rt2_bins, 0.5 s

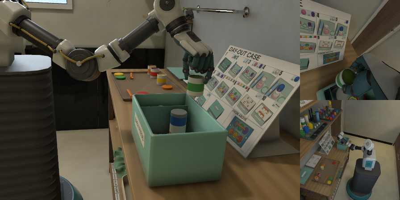R 587 -519 989, 6 4 -100, 54 -84 0, 29, tips 14 16 124, 14 75 125, 6 45 62, -10 43 56, -22 41 51. Base. Camera 190 -1186 1186, 33 88 -34, 94 -34 4

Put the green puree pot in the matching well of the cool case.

0 128 129 128 128 128 128 218 128 128 128 128 128 128 128 128 128 128 128 128 128 128 128 122 115 109
